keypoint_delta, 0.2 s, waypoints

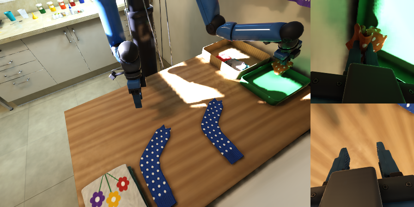R -118 500 429, 2 97 -24, 7 -24 -97, 54. L 627 495 643, 51 82 26, -73 58 -37, 11. Base. Camera 601, -7 77 63, 100 8 0

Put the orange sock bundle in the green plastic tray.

R500499501 L499513501509493507499497503 B500500500
